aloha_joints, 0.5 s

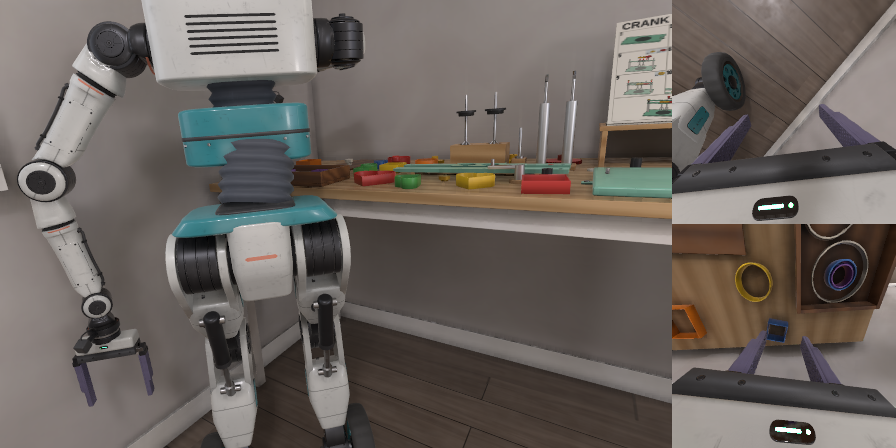R joints 96 17 -100 80 -89 72 -149, 555 -28 908, 18 11 -98, -53 85 0, 64. L joints -6 40 -77 49 12 -9 69, 41 401 361, 0 0 -100, 0 100 0, 128. Torso joints 343. Base. Camera -868 -26 988, 95 -17 -26, -20 -98 -7
[-0.111, 0.698, -1.350, 0.860, 0.203, -0.159, 1.203, 1.00, 1.673, 0.293, -1.745, 1.394, -1.560, 1.261, -2.594, 0.50, 0.343, 0.000, 0.000, 0.000]

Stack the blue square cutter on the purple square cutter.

[-0.111, 0.697, -1.349, 0.859, 0.202, -0.158, 1.203, 1.00, 1.630, 0.242, -1.755, 1.256, -1.578, 1.234, -2.627, 0.50, 0.343, 0.000, 0.000, 0.000]
